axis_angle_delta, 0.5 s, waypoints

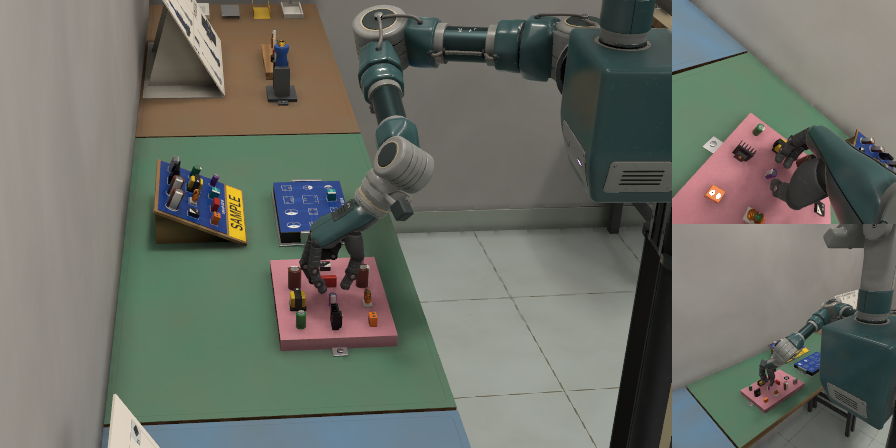R 471 25 62, 0 -1 -100, 100 6 0, 22, tips 15 28 124, 24 65 126, 6 65 125, -10 40 66, -21 39 60. Base. Camera 575 1558 954, -6 -89 -46, -100 6 3

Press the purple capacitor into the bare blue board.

position: -0.1 0.2 -0.5; rotation: 0.80 0.59 0.10 0.2; gripper: 2.1; thumb: 0.0 0.0 0.0; index: 0.0 0.0 0.0; middle: 0.0 0.0 0.0; ring: 0.0 0.0 0.0; little: 0.1 0.0 -0.1
base: 0.1 0.0 0.0
